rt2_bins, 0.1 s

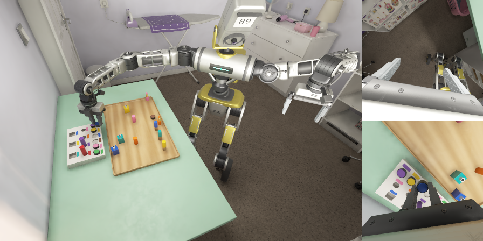R 500 -511 99, -1 1 -100, -24 97 1, 27. L 283 372 297, 0 0 -100, 0 -100 0, 110. Base. Camera 1014 147 781, -69 -27 -67, -38 92 3

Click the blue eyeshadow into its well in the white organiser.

0 137 127 118 128 128 128 255 128 128 128 128 128 128 0 128 128 128
